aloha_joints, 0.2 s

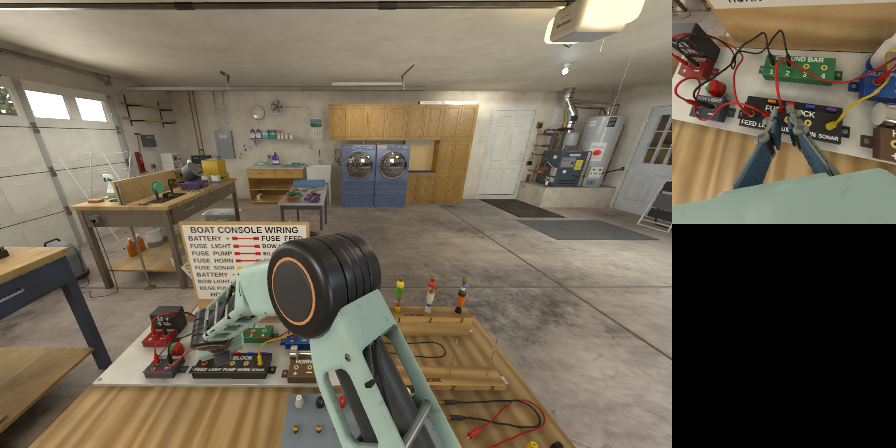R joints -35 38 17 97 -69 25 81, 538 449 104, 56 24 -80, 40 -92 0, 11. Torso joints 324. Base. Camera 13 136 681, 94 1 -34, 1 -100 0
[-0.604, 0.666, 0.301, 1.691, -1.204, 0.442, 1.411, 0.08, 0.324, 0.000, 0.000, 0.000]

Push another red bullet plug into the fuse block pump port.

[-0.628, 0.673, 0.270, 1.702, -1.245, 0.424, 1.463, 0.00, 0.324, 0.000, 0.000, 0.000]
